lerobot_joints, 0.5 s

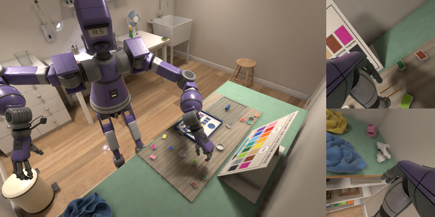R joints 85 116 -80 135 -123 52 -121, 312 -451 188, 0 0 -100, 90 -43 0, 96, tips 15 -12 123, 21 106 124, 4 106 125, -13 107 122. L joints 79 45 -72 83 39 -63 60, 606 254 65, 0 0 -100, -97 -24 0, 21, tips 15 -22 125, 15 -72 125, 7 -44 74, -10 -40 66. Torso joints 494. Base. Camera 967 -173 854, -66 37 -65, 51 86 -3
{"right_j1.pos": 84.7, "right_j2.pos": 116.2, "right_j3.pos": -80.0, "right_j4.pos": 134.7, "right_j5.pos": -122.7, "right_j6.pos": 52.2, "right_j7.pos": -120.6, "right_grip.pos": 100, "right_thumb_x.pos": 15.0, "right_thumb_y.pos": -12.1, "right_thumb_z.pos": 123.0, "right_index_x.pos": 21.1, "right_index_y.pos": 105.7, "right_index_z.pos": 124.2, "right_middle_x.pos": 4.0, "right_middle_y.pos": 106.3, "right_middle_z.pos": 125.3, "right_ring_x.pos": -12.5, "right_ring_y.pos": 106.7, "right_ring_z.pos": 121.6, "left_j1.pos": 78.6, "left_j2.pos": 44.5, "left_j3.pos": -72.5, "left_j4.pos": 83.2, "left_j5.pos": 39.3, "left_j6.pos": -62.8, "left_j7.pos": 59.8, "left_grip.pos": 22, "left_thumb_x.pos": 14.9, "left_thumb_y.pos": -21.9, "left_thumb_z.pos": 124.5, "left_index_x.pos": 15.1, "left_index_y.pos": -71.7, "left_index_z.pos": 125.4, "left_middle_x.pos": 6.6, "left_middle_y.pos": -43.5, "left_middle_z.pos": 73.9, "left_ring_x.pos": -9.6, "left_ring_y.pos": -39.8, "left_ring_z.pos": 65.7, "t1.pos": 494.3, "forward.pos": 0.0, "left.pos": 0.0, "turn_left.pos": 0.0}

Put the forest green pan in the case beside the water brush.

{"right_j1.pos": 84.7, "right_j2.pos": 116.2, "right_j3.pos": -80.0, "right_j4.pos": 134.8, "right_j5.pos": -122.7, "right_j6.pos": 52.2, "right_j7.pos": -120.6, "right_grip.pos": 100, "right_thumb_x.pos": 14.9, "right_thumb_y.pos": -12.0, "right_thumb_z.pos": 123.1, "right_index_x.pos": 21.1, "right_index_y.pos": 105.6, "right_index_z.pos": 124.2, "right_middle_x.pos": 3.9, "right_middle_y.pos": 106.3, "right_middle_z.pos": 125.3, "right_ring_x.pos": -12.6, "right_ring_y.pos": 106.7, "right_ring_z.pos": 121.6, "left_j1.pos": 82.7, "left_j2.pos": 27.7, "left_j3.pos": -71.9, "left_j4.pos": 58.3, "left_j5.pos": 40.1, "left_j6.pos": -57.1, "left_j7.pos": 51.0, "left_grip.pos": 22, "left_thumb_x.pos": 14.8, "left_thumb_y.pos": -22.1, "left_thumb_z.pos": 124.5, "left_index_x.pos": 15.0, "left_index_y.pos": -71.4, "left_index_z.pos": 125.4, "left_middle_x.pos": 6.6, "left_middle_y.pos": -43.6, "left_middle_z.pos": 74.1, "left_ring_x.pos": -9.5, "left_ring_y.pos": -39.7, "left_ring_z.pos": 65.8, "t1.pos": 494.2, "forward.pos": 0.0, "left.pos": 0.1, "turn_left.pos": 0.0}
